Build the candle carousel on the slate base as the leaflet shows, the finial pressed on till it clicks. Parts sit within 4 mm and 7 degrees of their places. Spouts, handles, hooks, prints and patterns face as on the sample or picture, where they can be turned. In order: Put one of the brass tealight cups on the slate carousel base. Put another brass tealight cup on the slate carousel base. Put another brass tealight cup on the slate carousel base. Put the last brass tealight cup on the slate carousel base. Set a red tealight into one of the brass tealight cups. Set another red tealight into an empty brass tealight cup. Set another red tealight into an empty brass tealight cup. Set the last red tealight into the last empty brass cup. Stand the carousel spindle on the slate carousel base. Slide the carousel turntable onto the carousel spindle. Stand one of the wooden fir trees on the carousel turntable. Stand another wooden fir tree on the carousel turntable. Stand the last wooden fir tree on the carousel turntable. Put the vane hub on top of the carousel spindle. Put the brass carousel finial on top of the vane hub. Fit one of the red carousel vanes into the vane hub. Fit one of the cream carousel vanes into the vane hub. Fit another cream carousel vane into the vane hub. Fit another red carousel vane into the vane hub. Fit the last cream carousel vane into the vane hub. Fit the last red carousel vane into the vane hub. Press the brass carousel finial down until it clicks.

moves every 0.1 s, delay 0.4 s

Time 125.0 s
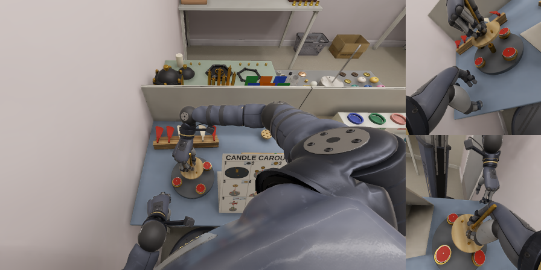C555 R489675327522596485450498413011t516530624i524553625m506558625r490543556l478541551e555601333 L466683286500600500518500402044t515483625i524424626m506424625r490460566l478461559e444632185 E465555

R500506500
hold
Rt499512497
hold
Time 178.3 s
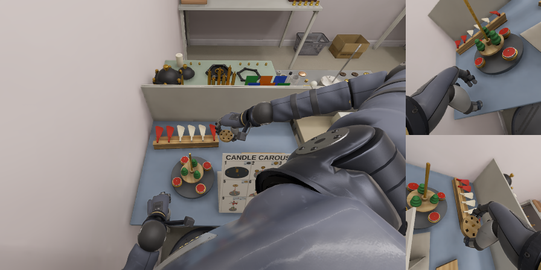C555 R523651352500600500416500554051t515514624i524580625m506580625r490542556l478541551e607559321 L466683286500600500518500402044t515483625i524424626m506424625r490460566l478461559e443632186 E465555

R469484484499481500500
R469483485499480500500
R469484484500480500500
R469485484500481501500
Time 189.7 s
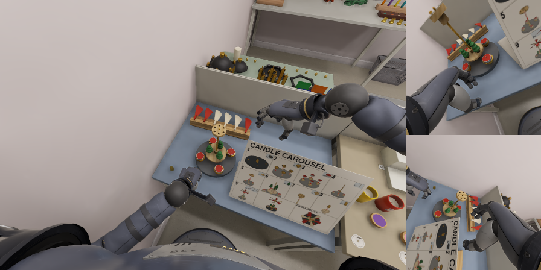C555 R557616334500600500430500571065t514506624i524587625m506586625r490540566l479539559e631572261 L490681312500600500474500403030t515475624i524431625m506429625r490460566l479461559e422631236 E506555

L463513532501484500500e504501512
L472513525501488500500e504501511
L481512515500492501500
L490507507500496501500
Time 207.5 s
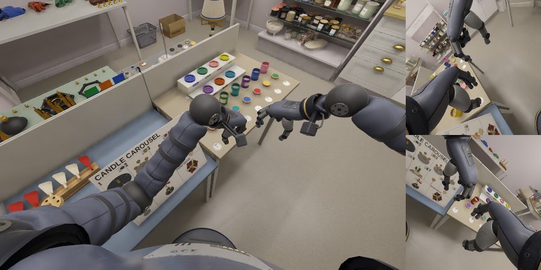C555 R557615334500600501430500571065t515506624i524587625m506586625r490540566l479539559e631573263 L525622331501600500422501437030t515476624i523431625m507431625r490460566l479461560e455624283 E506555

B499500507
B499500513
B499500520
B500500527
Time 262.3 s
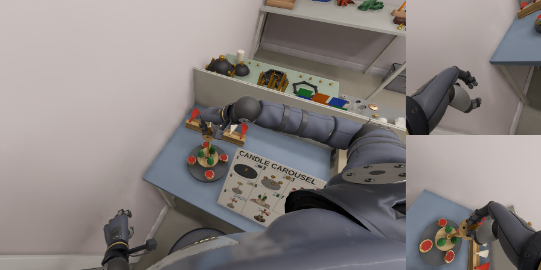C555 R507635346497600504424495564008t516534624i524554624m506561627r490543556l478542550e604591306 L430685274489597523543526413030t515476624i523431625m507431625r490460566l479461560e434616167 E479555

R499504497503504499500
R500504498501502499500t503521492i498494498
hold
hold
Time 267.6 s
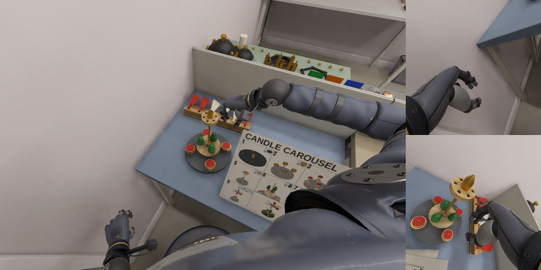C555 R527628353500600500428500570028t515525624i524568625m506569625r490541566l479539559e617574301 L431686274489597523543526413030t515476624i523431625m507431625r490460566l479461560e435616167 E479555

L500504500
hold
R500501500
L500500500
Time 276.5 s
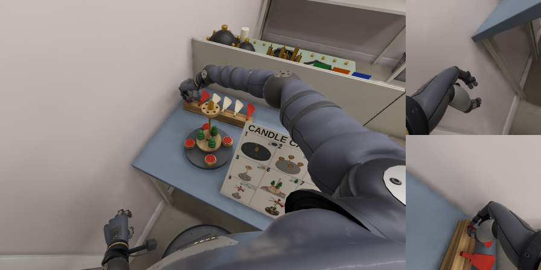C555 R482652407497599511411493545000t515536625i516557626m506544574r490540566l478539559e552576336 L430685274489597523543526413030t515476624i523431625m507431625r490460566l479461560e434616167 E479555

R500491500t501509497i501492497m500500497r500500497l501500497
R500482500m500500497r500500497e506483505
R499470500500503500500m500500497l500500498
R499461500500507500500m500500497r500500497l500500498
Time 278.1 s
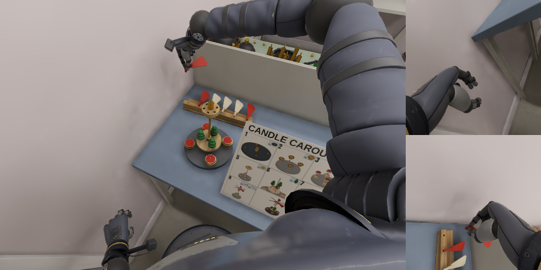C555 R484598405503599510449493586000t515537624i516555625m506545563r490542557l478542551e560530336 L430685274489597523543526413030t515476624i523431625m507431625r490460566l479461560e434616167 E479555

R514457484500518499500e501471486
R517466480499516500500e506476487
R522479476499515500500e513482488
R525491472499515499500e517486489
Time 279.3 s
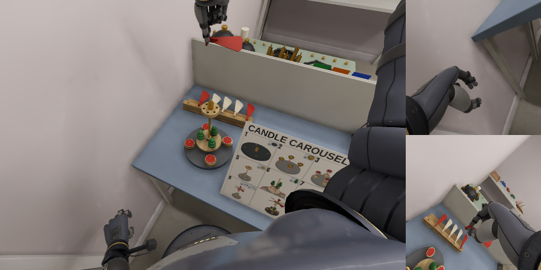C555 R505563377509599505524493597000t515537624i516555625m506545563r490542556l478542551e571504322 L430685274489597523543526413030t515476624i523431625m507431625r490460566l479461560e434616167 E479555

R502527465499517500500
R501537472498517500500
R500545481498518500500
R500548488499518500500
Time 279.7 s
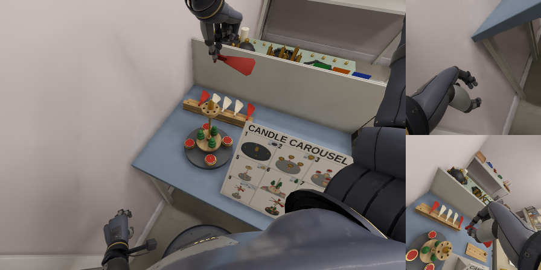C555 R510564356510599502550493586000t515537624i516555625m506545563r490542556l478542551e570499318 L430685274489597523543526413030t515476624i523431625m507431625r490460566l479461560e434616167 E479555

R500541494499514500500
R500530497499510500500e484512510
R501516498500505500500
R500505499
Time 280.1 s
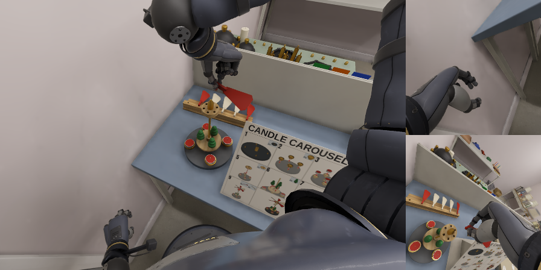C555 R511578343510599499570493571000t515537624i516555625m506545563r490542556l478542551e561501322 L430685274489597523543526413030t515476624i523431625m507431625r490460566l479461560e434616167 E479555

hold
hold
hold
hold
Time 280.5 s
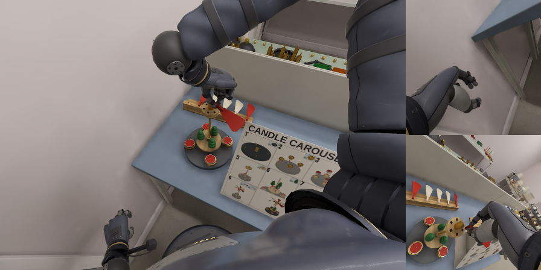C555 R511592341510599497580493559000t515537624i516555625m506545563r490542556l478542551e554507326 L430685274489597523543526413030t515476624i523431625m507431625r490460566l479461560e434617166 E479555

R500500500
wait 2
R499502500497503498500
R497504501495505496500
R496505501495505495500
R497505501496504495500
R499504500497503497500
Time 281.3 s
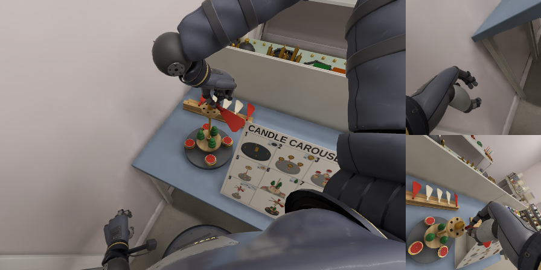C555 R511592341510599497580494559000t515537624i516555625m506545563r490542556l478542551e554507326 L430685274489597523543526413030t515476624i523431625m507431625r490460566l479461560e434617167 E479555

R500504500
R501503500
R501503500
R500503500
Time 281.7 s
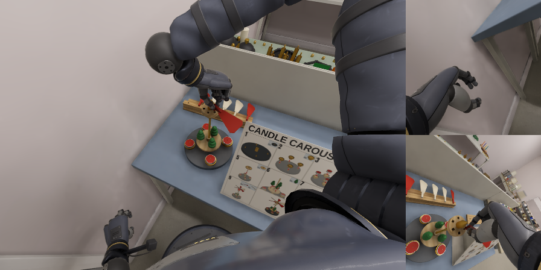C555 R510594341516598490584492554000t515537624i516555625m506545563r490542556l478542551e550509328 L431685274489597523543526413030t515476624i523431625m507431625r490460566l479461560e434617166 E479555

R499504500
R500505500
R500505499
hold
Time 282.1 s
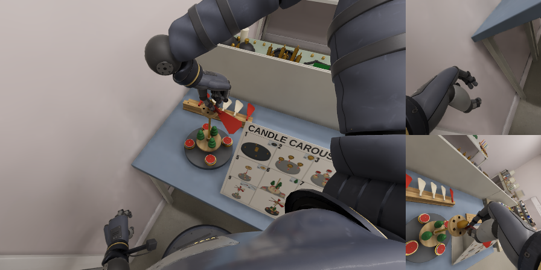C555 R510596341517598488584492553000t515537624i516555625m506545563r490542556l478542551e549510328 L430685274489597523543526413030t515476624i523431625m507431625r490460566l479461560e434617167 E479555

R500502500
hold
hold
Rt503508498r499501499
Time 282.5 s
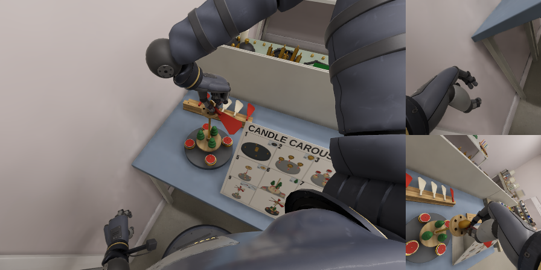C555 R510597341517598488584492553000t515537624i516555625m506545563r490542556l478542551e548511329 L430685274489597523543526413030t515476624i523431625m507431625r490460566l479461560e434617167 E479555

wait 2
Rt503515495i503485495m500500501r500500501l500500501
R500503501t504524490i505477490
R501505500502500502500t504527488i505473487
R501507500505501503500i505473486m500500499r500500499
R501507500505501503500l501500499
R501509500503501502500
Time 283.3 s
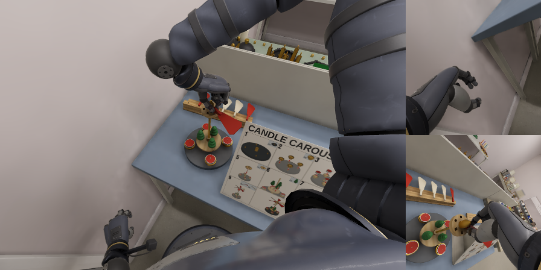C555 R510597341517598488584492553000t515538624i517555626m506545564r490543557l478542552e548511329 L430685274489597523543526413030t515476624i523431625m507431625r490460566l479461560e434617167 E479555

R501510501
R501510501
R501510500
Rt504526489i505472486r500501500
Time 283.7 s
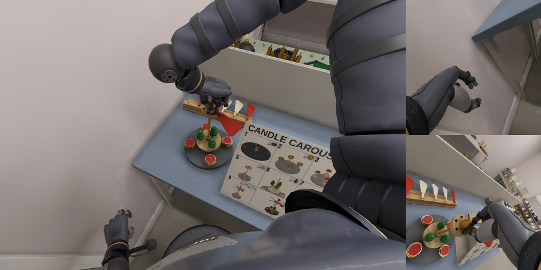C555 R510599342513599494585492552000t515538624i516555625m506545563r490542556l478542551e549511329 L430685274489597523543526413030t515476624i523431625m507431625r490460566l479461560e434617167 E479555

hold
R501509502
hold
hold
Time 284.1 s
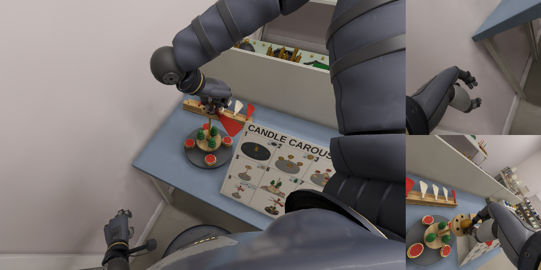C555 R510599342512599495585492551000t514539623i516555626m506545563r490543556l478542551e549512330 L430685274489597523543526413030t515476624i523431625m507431625r490460566l479461560e434617168 E479555

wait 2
R500505501t502513495i502485494
R500501500t500499500i500499500
Rt500499500i500501500
R500500500t500498500i500503500
R501496499t501497500i500503500
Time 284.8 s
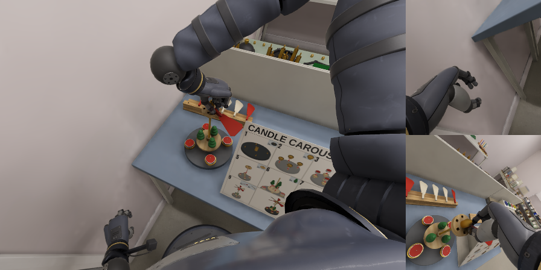C555 R510599342512599495586492551000t514539624i516556626m506545563r490543556l478542551e549512330 L430685274489597523543526413030t515476624i523431625m507431625r490460566l479461560e434617167 E479555

R501492500t501497500i500503500
R500490500m500500501r500499501l500500501
R500490501i500501499m500498504r500498503l500498504
Rt501499500m500497505r500497504l500499503
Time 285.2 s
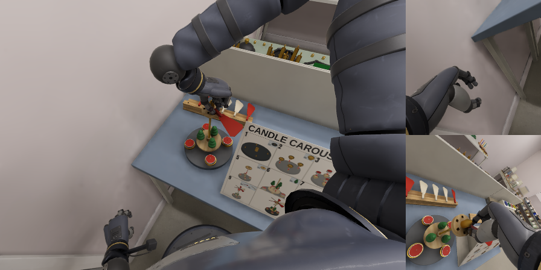C555 R510599341513599494585492551000t513537624i516558626m506545563r490543556l478542551e549511329 L430685274489597523543526413030t515476624i523431625m507431625r490460566l479461560e434617166 E479555

R500498500t501499501m500499507r500499506l501498505
Ri499500500r500500504l500500503
Rr500500502l500500503
Rt500504500i500497500m500501504r500500504l500499503
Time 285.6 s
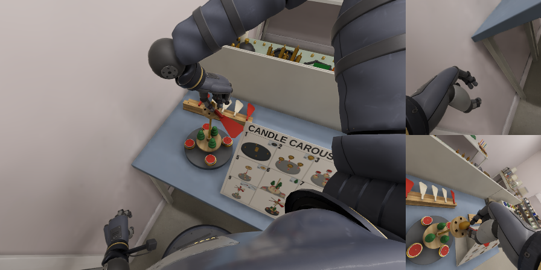C555 R510595341513599494585492552003t514534624i516560626m506544565r490542557l478541552e551510328 L430685274489597523543526413030t515476624i523431625m507431625r490460566l479461560e434617167 E479555

Rt500506500i500496500
Ri500496500
Rt500505500i501495500
Rt500505500i501495500
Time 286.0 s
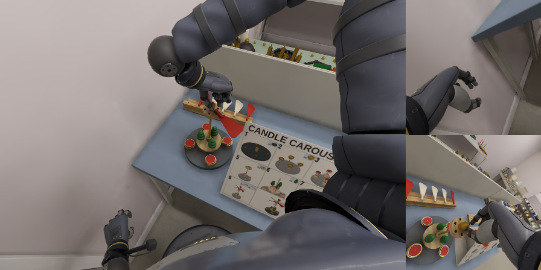C555 R510595341513599494585492551004t515533625i515561625m507543571r490541563l478540557e551509328 L430685274489597523543526413030t515476624i523431625m507431625r490460566l479461560e434616167 E479555

Ri501495500
Rt500504499i500497499r500500499
Rt501509497i501491497m500500498r500500498l501501499
Rt501507498i501495498m500500497r500500497l501501497
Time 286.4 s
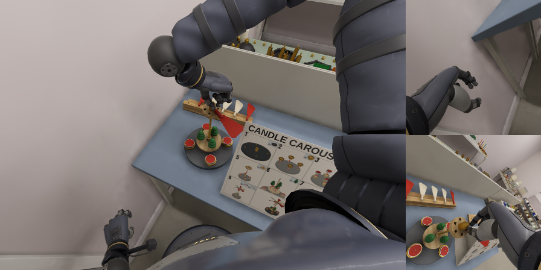C555 R510595341513599494585492551000t515540625i516555626m507544574r490541566l478539559e551509328 L430685274489597523543526413030t515476624i523431625m507431625r490460566l479461560e434617167 E479555

Rm500500497r500500497
Rm500500497r500500497l500500498
R501500499t500505498m500500497l500501498
R502500497r500501498
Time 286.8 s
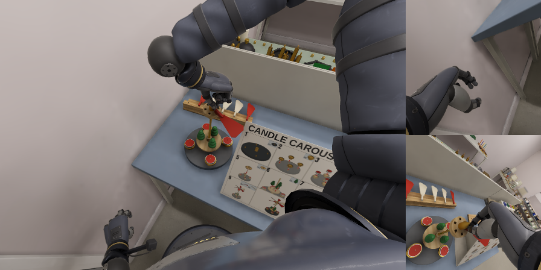C555 R510595341513599494585492551000t515542625i516553626m507544573r490541564l479539558e551509328 L430685274489597523543526413030t515476624i523431625m507431625r490460566l479461560e434617167 E479555

R503500495e501496497
R502502496i501496498m500500499
R501505498t501504498
R500508500i500496499
R500508500
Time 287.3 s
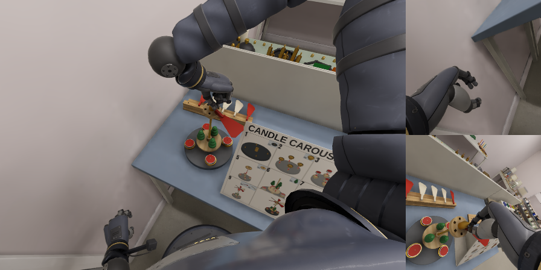C555 R511595341513599494585492551000t515543624i517554626m507544569r490541561l479540555e551509328 L430685274489597523543526413030t515476624i523431625m507431625r490460566l479461560e434617167 E479555

R501508500t501506498i501493498
R501510500t501512496i502488495m500500499r500500499l500500499
Rt502515495i503485494m500500497r500501497l500500498
hold
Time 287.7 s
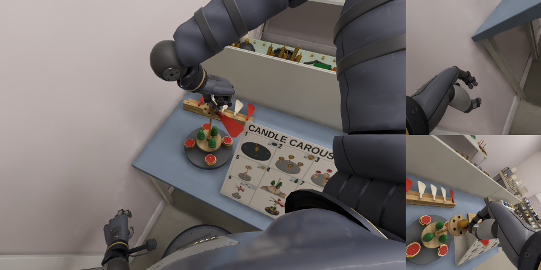C555 R511597340513599494585492551000t515543624i517554626m507544568r490541561l479541555e551509328 L430684274489597523543526413030t515476624i523431625m507431625r490460566l479461560e434616167 E479555

Rt502515495m500500497r499501497l500501498
Rm500501498l500501498
R500509501i500485494m500501498
Rr500501499
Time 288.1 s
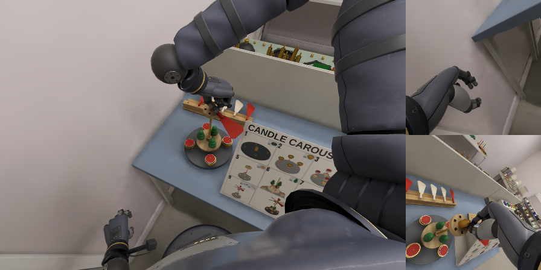C555 R511597340513599495585491551000t514543624i517553625m507544567r490542559l478541554e550510329 L430685274489597523543526413030t515476624i523431625m507431625r490460566l479461560e434617167 E479555

hold
hold
hold
hold
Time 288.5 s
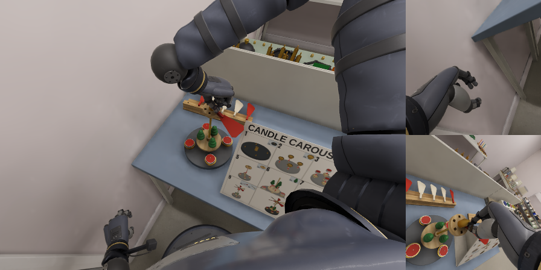C555 R511597340513599495585491551000t514545624i518553626m507545564r490543557l478542552e550510329 L430685274489597523543526413030t515476624i523431625m507431625r490460566l479461560e434617167 E479555

hold
R500500501t503511496i502487495
R501492501t503501499i501496498m500499504r500499502l501499503
R502485503t502490500i499506499m500497507r500499505l501497505
R504480506500501501500t501488500i499509500m500499506r500498505l500499504
R511481516501505501500l500499502
R518486529501510500500m500500502r500500502l500500502
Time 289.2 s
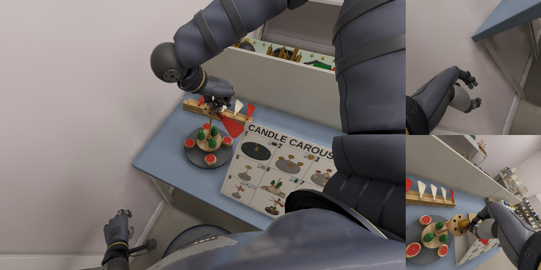C555 R511596340513599495585492551000t513544624i516553626m507545563r490543556l478542551e551509328 L430685274489597523543526413030t515476624i523431625m507431625r490460566l479461560e434616167 E479555

R524491541501514500500t500498500m500500502r500500502
R527496547501516501500m500500502r500500502l501500502e514507503
R528501546501516501500m499500502r500500502e510509505
R526505542501516500500m499500502r500500502l500500502e505513507
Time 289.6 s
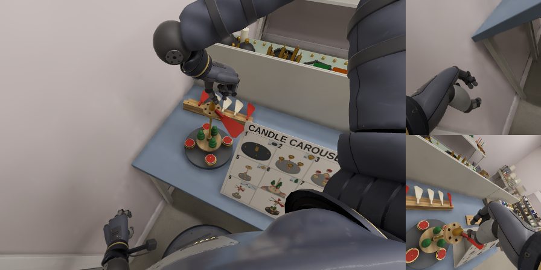C555 R515589345512599494588492547005t515532624i516561625m507543570r490541562l478539556e556507327 L430684274489597523543526413030t515476624i523431625m507431625r490460566l479461560e434616167 E479555

R523515538501516500500e500518510
R520526534501515500500r500499501l500500501
R517537529502515500500r500499501e496532515
R514546523502516500500e496541516
